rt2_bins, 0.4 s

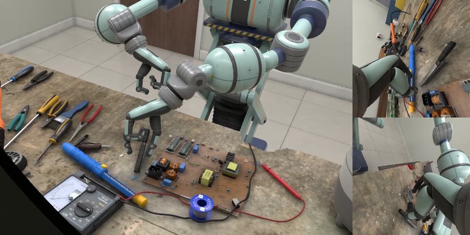R 601 -69 866, 42 17 -89, -37 93 0, 17, tips 16 24 107, 17 69 107, 6 44 74, -10 40 66. L 783 -4 826, 47 16 -86, -33 94 0, 18, tips 15 -24 125, 15 -70 126, 6 -43 73, -10 -40 66. Camera 1389 364 1403, -76 -34 -56, -45 89 7

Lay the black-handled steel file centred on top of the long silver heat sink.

0 128 128 128 128 128 128 210 128 128 128 128 128 128 128 128 128 128 128 128 123 140 163 128 128 128 207 128 128 128 128 128 128 128 127 129 128 128 129
